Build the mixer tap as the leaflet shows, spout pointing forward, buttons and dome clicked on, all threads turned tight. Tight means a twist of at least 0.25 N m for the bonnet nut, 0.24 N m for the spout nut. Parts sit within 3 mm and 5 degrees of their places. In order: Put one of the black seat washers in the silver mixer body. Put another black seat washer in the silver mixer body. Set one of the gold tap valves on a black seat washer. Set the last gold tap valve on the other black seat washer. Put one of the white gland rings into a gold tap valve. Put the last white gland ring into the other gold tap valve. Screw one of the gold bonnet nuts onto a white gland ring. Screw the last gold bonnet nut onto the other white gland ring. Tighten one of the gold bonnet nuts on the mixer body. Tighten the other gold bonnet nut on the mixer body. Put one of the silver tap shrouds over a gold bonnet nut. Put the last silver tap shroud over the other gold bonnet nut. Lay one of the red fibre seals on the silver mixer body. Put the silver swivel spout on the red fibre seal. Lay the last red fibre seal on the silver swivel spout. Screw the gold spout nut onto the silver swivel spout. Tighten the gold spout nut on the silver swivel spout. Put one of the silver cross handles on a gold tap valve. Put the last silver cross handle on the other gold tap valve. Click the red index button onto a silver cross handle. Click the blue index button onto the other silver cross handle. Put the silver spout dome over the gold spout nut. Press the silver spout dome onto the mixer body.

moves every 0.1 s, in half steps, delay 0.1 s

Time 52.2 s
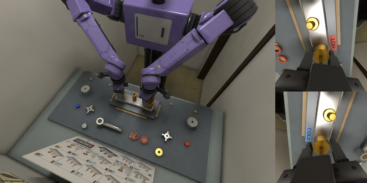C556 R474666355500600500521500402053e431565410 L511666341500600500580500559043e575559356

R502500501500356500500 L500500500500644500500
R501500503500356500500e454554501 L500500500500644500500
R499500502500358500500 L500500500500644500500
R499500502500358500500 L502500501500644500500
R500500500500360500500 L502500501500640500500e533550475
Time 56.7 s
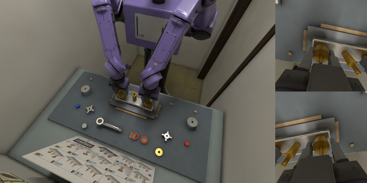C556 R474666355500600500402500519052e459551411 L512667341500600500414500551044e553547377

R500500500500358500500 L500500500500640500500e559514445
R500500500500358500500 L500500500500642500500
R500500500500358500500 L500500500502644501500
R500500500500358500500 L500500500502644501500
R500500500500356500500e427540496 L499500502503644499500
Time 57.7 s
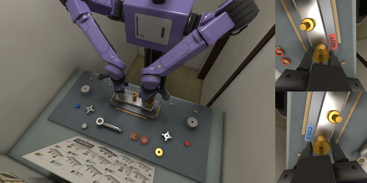C556 R474666355500600500531500405052e430565410 L512667341500600499586500551044e575559356

R498500499498356499500 L501500503503644499500
R500498500500356500500e459552499 L501500503501642498500
R500498500500356500500 L501502503500642500500
R499500502500358500500 L501502503500644500500
R499500502500362500500e469550502 L502502501500640500500e530552476
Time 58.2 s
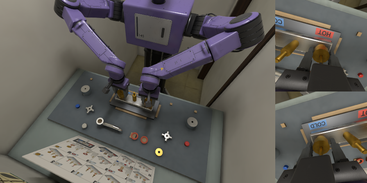C556 R474666355500600500598500478052e421576410 L511667341500600500587500451044e584570349

R499500502500380500500 L502500501501620498500
R502500501500406500500 L502500501501594498500
R502500501500442500500 L502500501500558500500
R502500501500472500484 L502500501500528500510
R502500501500492500500 L502500501500508500508
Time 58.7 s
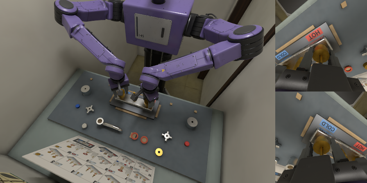C556 R474666355500600500592500540043e418582410 L511667341500600500542500409049e587576346

R500500500500506500500 L502500501500494500500
R500500500500528500500 L499500502500472500500
R500500500500552500492 L499500502500448500500
R500500500500588500500e513474499 L499500502500414500500e485476509
R500500500500616500500 L500500500500384500500
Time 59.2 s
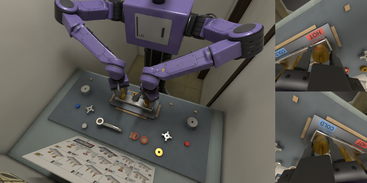C556 R474666355500600500599500517043e419580410 L512667341500600500562500422052e586574347

R500500500500634500500 L500500500500366500500
R500500500500642500500e530452500 L501500498500358500500
R500500500500644500500 L501500498500356500500
R500500500499644502500 L500500500500356500500e465452530
R500500500499644502500 L500498500500356500500
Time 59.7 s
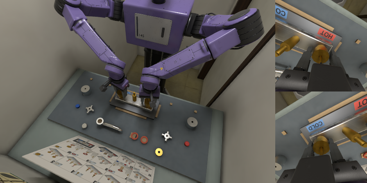C556 R474666355501600500567500426043e426570410 L512667341500600500599500511052e580564352

R500500500499644502500e548452499 L500498500500358500500
R500500500500644500500 L501498498500358500500
R500500500500644500500 L500500500500356500500
R500500500500642500500 L498500499500356500500
R500500500502642501500 L500500500500356500500e447466547
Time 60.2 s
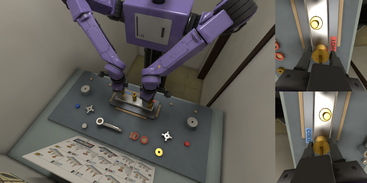C556 R474667355501600500470500405043e437560410 L512667341500600500541500591052e569554361

R500500500502644501500 L501498498500358500500
R500500500502644501500 L501498498500358500500
R499500502502644501500e571470503 L500500500500356500500
R499500502500644500500 L500500500500356500500
R499500502500644500500 L500500500500356500500
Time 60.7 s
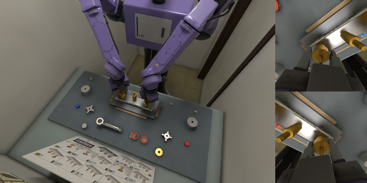C556 R474667355501600500402501478043e452552411 L512667341500600500442500581052e558549372

R499500502502640501500 L500500500500362500500
R500500500501620503500 L500498500500380500500
R500500500501594503500 L500498500500406500500
R500500500501556503500 L500498500500442500500
hold
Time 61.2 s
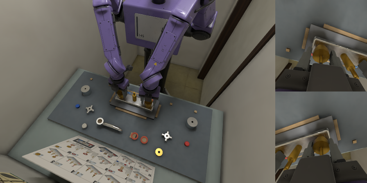C556 R474667355501600500417501556043e464550411 L512667341500600500401500514052e549547380

R500498500501508503500 L500500500
hold
hold
hold
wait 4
R500498500500498500510 L500500500500502500484
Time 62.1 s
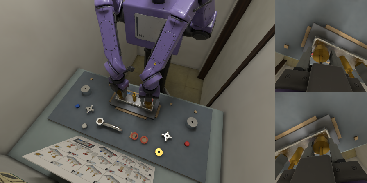C556 R474667355500600500419501559043e465550411 L511667341500600500401500510052e549547380

R500498500500492500500 L500500500500508500500
R500498500500472500500 L500500500500528500500
R501500503501448503500 L500500500500552500500
R499500502501414503500e453508497 L500500500500586500492
R500500500500386500500 L500500500500616500500
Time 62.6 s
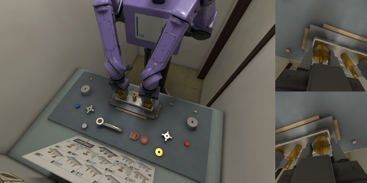C556 R474666355500600500407500536053e461550411 L511667341500600500406500535043e551547378

R500500500500366500500 L500500500500634500500
R500500500500358500500 L500500500500642500500e560516443
R500500500500356500500 L500500500502642501500
R500500500500358500500 L500500500502642501500
R500500500500358500500 L500500500502642501500
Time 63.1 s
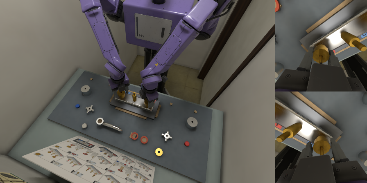C556 R474666355500600500420500441053e445555410 L512667341500600499479500598043e562550367

R500500500500358500500 L500500500503644499500
R500500500500358500500e431546498 L500500500501644498500
R500500500500358500500 L500500500503644499500
R500500500500356500500 L500500500502642501500
R500500500500356500500 L500500500502642501500
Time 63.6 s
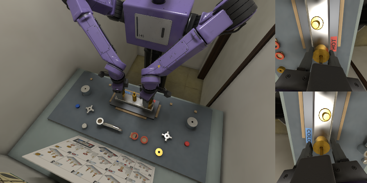C556 R474666355500600500510500401053e432564410 L511667341500600500574500567043e574558357

R500500500500356500500e448552499 L502500501500642500500e549554458
R500500500498358499500 L502500501500644500500
R500500500498358499500 L502500501501644498500
R500500500500358500500e460552502 L502500501501644498500
R500500500500356500500 L502500501501644498500
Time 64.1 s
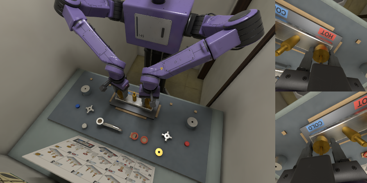C556 R474666355500600500591500458053e422574410 L511667341500600500595500470043e583568350

R500500500500360500500 L502500501501640498500
R499500502500380500500 L502500501501620498500e523544482
R501500503500406500500 L502500501500594500500
R502498501500442500500 L502500501500558500500
R502498501500472500483 L502500501500528500510
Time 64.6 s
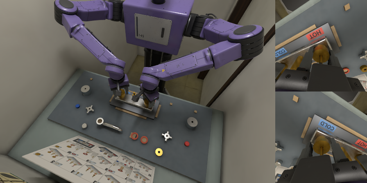C556 R474666355500600500593500537053e418582410 L511667341500600500544500410043e588577346

R500500500500494500500
R500500500500506500500 L500500500500494500500
R500500500500528500500 L499500502500472500500
R500500500500552500500e507488499 L497500501500446500500
R500500500500588500493 L499500502500412500500
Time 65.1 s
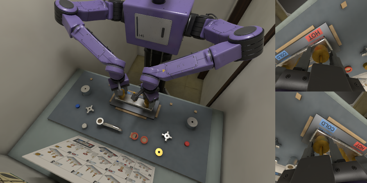C556 R474666355500600500596500529043e418581410 L512667341500600500552500415053e587576347

R500500500500616500500 L500500500500384500500
R500500500500634500500e527456499 L501500498500366500500e474458519
R500500500500640500500 L500500500500360500500
R500500500500642500500 L500500500500358500500
R500500500500644500500e539450500 L500500500500356500500
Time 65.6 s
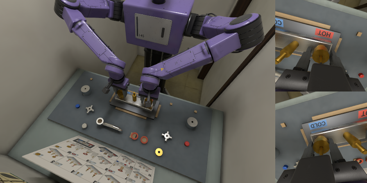C556 R474666355500600500581500442043e424572410 L512667341500600500599500489053e581567351

R502500501500644500500 L500500500500356500500
R502500501500644500500 L500498500500356500500e459454534
R502500501500644500500 L501498498500356500500
R500500500502644501500e556454501 L501498498500356500500
R500500500502644501500 L501500498500356500500
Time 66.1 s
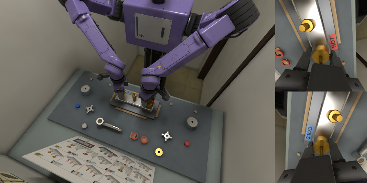C556 R474666355501600500490500400043e434562410 L511667341500600500559500581053e572557358

R500500500502644501500 L500500500500358500500
R500500500502644501500e568462499 L500500500500358500500
R500500500502644501500 L500500500500358500500
R500500500502644501500 L501500498500356500500
R500500500502644501500 L501500498500356500500
